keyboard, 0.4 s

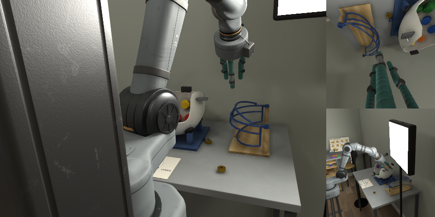R 243 168 881, 21 79 58, -95 31 -9, 42. Base. Camera 437, -2 29 96, 100 7 0

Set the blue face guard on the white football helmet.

> d22 f29 w44 k5 q9 l12
